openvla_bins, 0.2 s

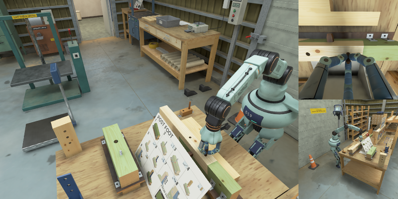R 268 238 811, 3 82 57, -9 57 -82, 6, tips 0 -11 146, 9 5 146, -11 6 146. Base. Camera 845, -2 -81 -58

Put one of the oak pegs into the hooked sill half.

128 135 133 128 128 128 0 128 128 128 128 128 128 128 128 128 128 128 128
